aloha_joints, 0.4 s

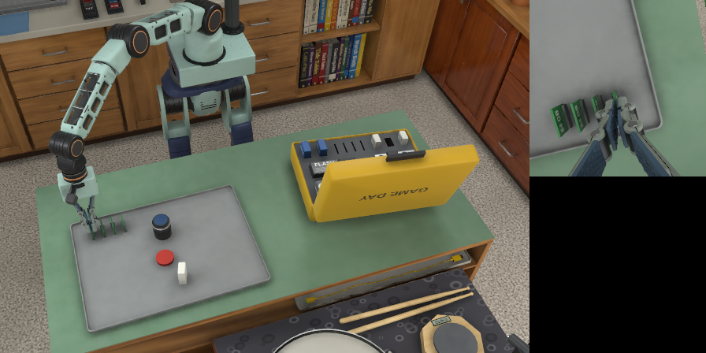R joints 51 68 14 47 -7 59 -44, 551 -487 927, 17 0 -98, 0 -100 0, 3. Torso joints 431. Base. Camera 1693 -384 2294, -63 24 -74, 33 94 2
[0.898, 1.184, 0.252, 0.817, -0.123, 1.033, -0.763, 0.02, 0.431, 0.000, 0.000, 0.000]

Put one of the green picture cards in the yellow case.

[0.899, 1.148, 0.253, 0.834, -0.119, 1.052, -0.759, 0.00, 0.431, 0.000, 0.000, 0.000]
